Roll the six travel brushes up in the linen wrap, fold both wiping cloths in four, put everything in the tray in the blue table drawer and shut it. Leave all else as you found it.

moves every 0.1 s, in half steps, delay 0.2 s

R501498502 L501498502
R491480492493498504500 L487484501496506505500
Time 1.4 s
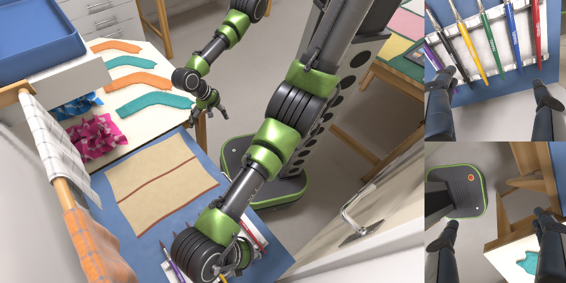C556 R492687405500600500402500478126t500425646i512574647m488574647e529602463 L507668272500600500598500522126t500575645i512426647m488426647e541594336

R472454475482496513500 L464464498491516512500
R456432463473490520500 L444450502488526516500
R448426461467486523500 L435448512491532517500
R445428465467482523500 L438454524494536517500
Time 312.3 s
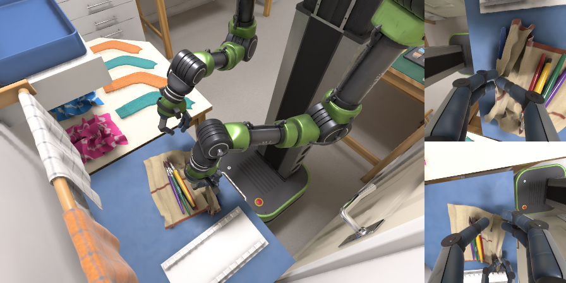C556 R466661374500600500584500554019t500481646i512518646m488517646e524634452 L493675332522597514416526452000t500509643i512497645m488495645e578634358

R503494507 L501488508513496478500
R503494507 L503488510513496478500
R503496507 L503490510515498479500
R505496506500498500500 L503490510515498479500
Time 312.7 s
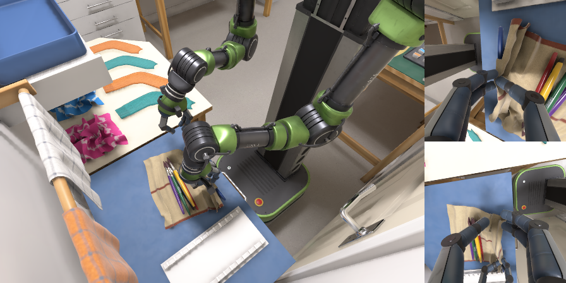C556 R466660375500600500584500554019t500481646i512518646m488517646e524634453 L493673334535591523422542453000t500509643i512497645m488495645e570632355

R505496506 L500490510512496479500
R505496506 L500490510512496479500
R504496508 L500490510512496479500
R504496508 L503490510512496479500
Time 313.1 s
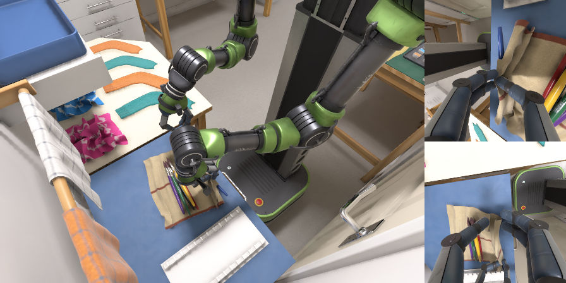C556 R467660376500600500584500555019t500481646i512518646m488517646e525634454 L494672336546583532430556455000t500509643i512497645m488495645e563631352

L501490508511496481500
R504496505 L503494507509498484500
L501494506508498489500
L502496504505500493500
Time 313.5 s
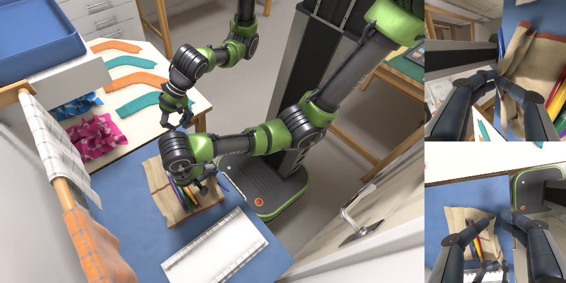C556 R467659377500600500584500555019t500481646i512518646m488517646e525634455 L494670338556573539439568459000t500509643i512497645m488495645e555628350

hold
hold
hold
R503504495498498499500t500502499i500499500 L502500501
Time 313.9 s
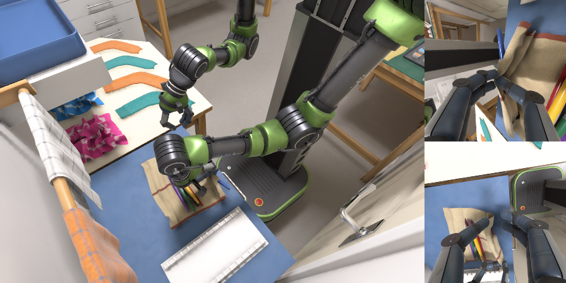C556 R467659377500600500584500555019t500481646i512518646m488517646e525634455 L494669338558571541442571460000t500509643i512497645m488495645e554628349

R505508489497496498500t500506498i500496499m500497499
R509516480492494497500t500502500i500499500m500499500
R514520470491490496500t500504499i500497499m500497499
R516526464487488494500t500498501i500500501m500500501
R515528462487488494500t500502500i500498500m500499500
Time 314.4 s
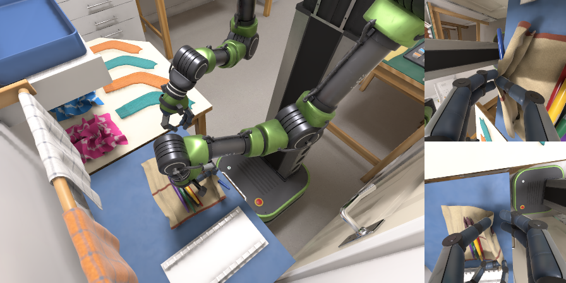C556 R468660375501600498583500556014t500485644i512516646m488516646e525634455 L494669338558571541441571460000t500509643i512497645m488495645e554628349

R515528462486488492500t500498501i500501501m500501501
R516530460486488492500
R515528462487488494500i500501500
R516526464487490494500
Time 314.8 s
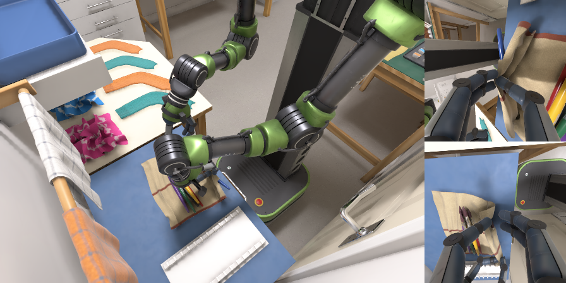C556 R470665368506599491578501562013t500485645i512515646m488515646e525634455 L494669338558571541441571460000t500509643i512497645m488495645e554628349

R513520472489492495500
R508514481492494497500
R504506491
hold
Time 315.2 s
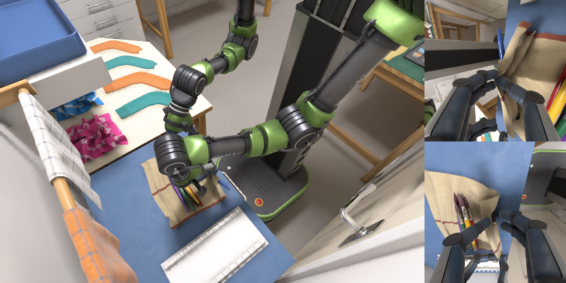C556 R473671361511598484574503568015t500484645i512516646m488516647e525634454 L494669338558571541441571460000t500509643i512497645m488495645e554628349

R503500500
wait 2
R503502500
R503504500
R503510500
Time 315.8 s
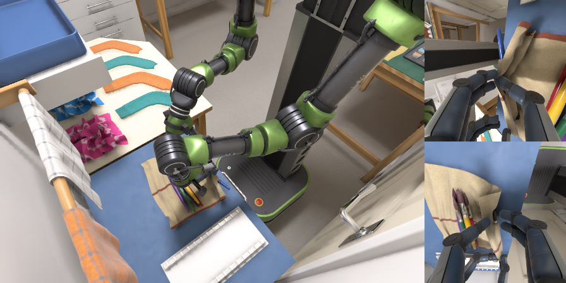C556 R473671360511598483573503568015t500484645i512516646m488516647e525634454 L494669338558571541441571460000t500509643i512497645m488495645e554628349

R504514498
R504518498
R505518496
R505518496
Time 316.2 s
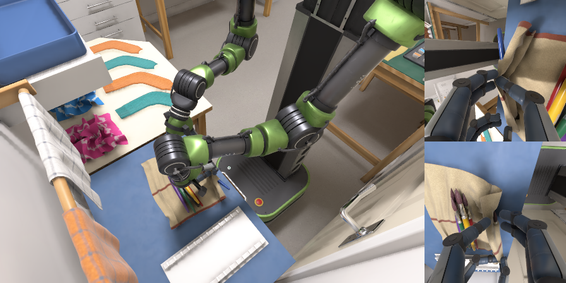C556 R474673360511598483573503568015t500484645i512516646m488516647e525634454 L494669338558571541441571460000t500509643i512497645m488495645e554628349

R504516498
R504514498
R503510500
hold
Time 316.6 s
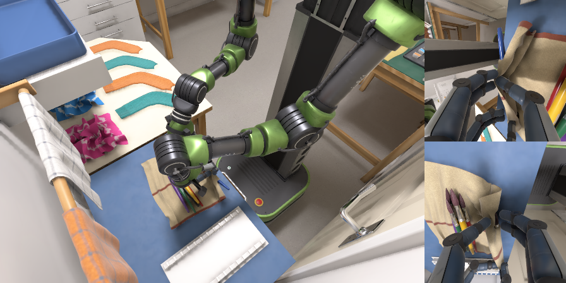C556 R474677359511598483573503568015t500484645i512516646m488516647e525634454 L494669338558571541441571460000t500509643i512497645m488495645e554628349

hold
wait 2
R502502501
R499504502503502502500
R498508503506502502500
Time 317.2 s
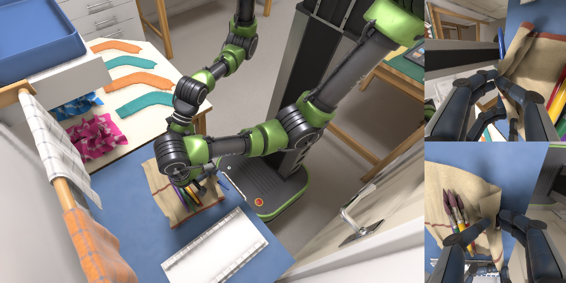C556 R474678359511598483573503568015t500484645i512516646m488516647e525634454 L494669338558571541441571460000t500509643i512497645m488495645e554628349

R497510505509504504500
R497514508510504507500
R497514508510504507500
R498512506508502506500
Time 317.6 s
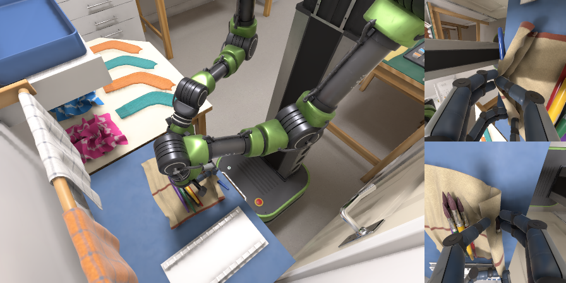C556 R474679359510599486574502568015t500484645i512516646m488516647e524634453 L494669338558571541441571460000t500509643i512497645m488495645e554628349

R498508503505502503500
hold
hold
hold
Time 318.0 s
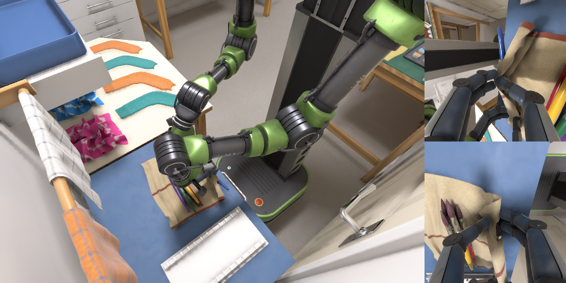C556 R473682360506599491575501566015t500484645i512516646m488516647e524634453 L494669338558571541441571460000t500509643i512497645m488495645e554628349

Rt500495500i500504500m500504500
Rt500484500i500513500m500512500
Rt500476499i500518500m500518500
Rt500477499
Rt500491500
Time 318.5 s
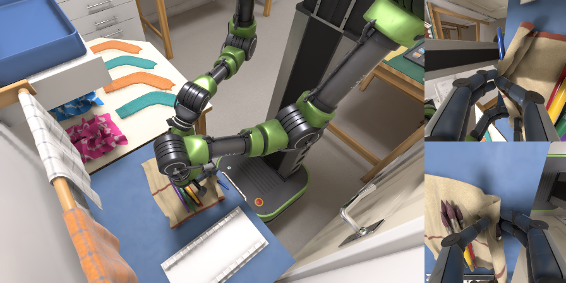C556 R473682360506599491575501566024t500479645i512519647m488520647e524634453 L494669338558571541441571460000t500509643i512497645m488495645e554628349

Rt500501500
hold
Rt500504500
hold
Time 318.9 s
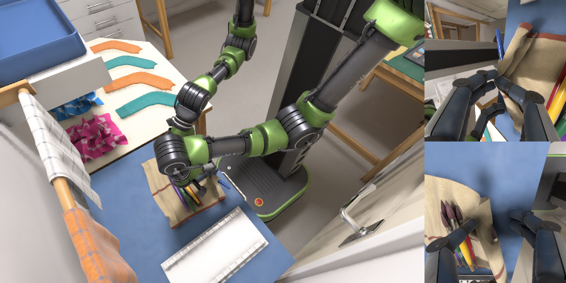C556 R473682360506599491575501566056t500461645i512534647m488534647e524634453 L494669338558571541441571460000t500509643i512497645m488495645e554628349

hold
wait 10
R502494501
R502488501498498499500
R500480500495498497500
